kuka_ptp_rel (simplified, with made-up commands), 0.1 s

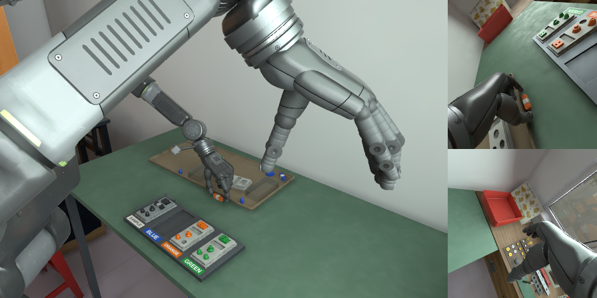R joints 119 32 -79 75 -101 92 -138, 580 -179 472, 0 0 -100, 100 0 0, 96, tips 15 -12 123, 21 106 124, 4 106 125, -13 107 122, -28 104 102. L joints 75 93 -106 108 109 -21 -42, 354 418 19, 2 -2 -100, -82 57 -3, 34, tips 15 -13 125, 15 -81 125, 7 -43 74, -10 -40 66, -22 -39 59. Torso joints 254. Base. Camera 529 -522 661, -14 88 -45, 99 14 -3

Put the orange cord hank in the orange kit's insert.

L: GRIP(24.2)
L: SET_thumb({thumb_x -0.1, thumb_y -3.6, thumb_z 0.0})
L: SET_index({index_x 0.0, index_y 5.5, index_z 0.0})
